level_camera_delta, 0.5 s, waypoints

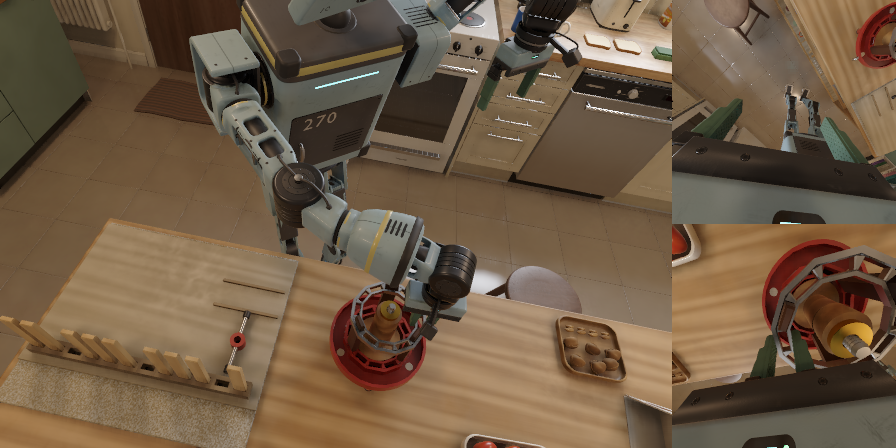R 253 787 358, -1 100 1, -99 -1 17, 22. L 409 492 750, 0 100 0, -87 0 -50, 110. Base. Camera 986, 7 79 61, 100 -9 0

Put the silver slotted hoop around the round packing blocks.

R500503500500500500515 L500500500500500500500 B500500500
